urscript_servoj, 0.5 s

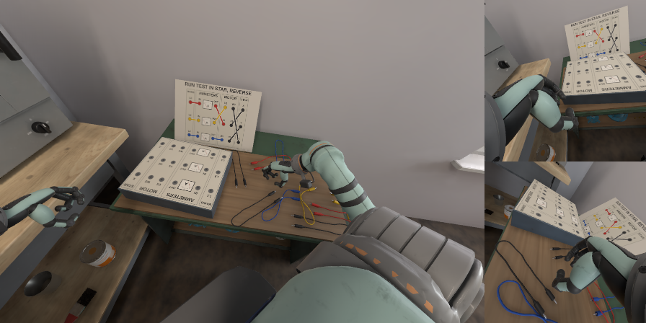R joints -13 39 29 135 96 -98 29, 324 -359 140, -4 18 -98, 96 26 1, 12, tips 14 22 90, 14 57 92, 6 37 62. L joints 36 38 -10 122 91 -102 70, 468 132 224, -15 -45 -88, -95 31 0, 12, tips 14 -22 90, 14 -57 92, 6 -37 62. Torso joints 216. Base. Head -36 41. Camera 142 -50 612, 50 -44 -75, -57 -81 9
servoj([-0.2349, 0.6828, 0.5139, 2.3480, 1.6836, -1.7142, 0.4985]) # right
rq_move(218) # right
set_thumb([0.014, 0.022, 0.090]) # right
set_index([0.014, 0.057, 0.092]) # right
set_middle([0.006, 0.037, 0.062]) # right
servoj([0.6222, 0.6697, -0.1667, 2.1234, 1.5922, -1.7782, 1.2254]) # left
rq_move(218) # left
set_thumb([0.014, -0.022, 0.090]) # left
set_index([0.014, -0.057, 0.092]) # left
set_middle([0.006, -0.037, 0.062]) # left
set_torso([0.216])
set_base([0.000, 0.000, 0.0000])
set_head([-0.6203, 0.7185])

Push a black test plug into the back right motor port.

servoj([-0.3456, 0.4694, 0.5190, 2.2770, 1.4835, -1.6284, 0.0197]) # right
rq_move(219) # right
set_thumb([0.014, 0.023, 0.090]) # right
set_index([0.014, 0.057, 0.091]) # right
set_middle([0.005, 0.037, 0.063]) # right
servoj([0.6202, 0.6665, -0.1679, 2.1191, 1.5884, -1.7762, 1.2203]) # left
rq_move(219) # left
set_thumb([0.014, -0.023, 0.090]) # left
set_index([0.014, -0.057, 0.091]) # left
set_middle([0.005, -0.037, 0.062]) # left
set_torso([0.217])
set_base([0.000, 0.000, -0.0001])
set_head([-0.6190, 0.7180])
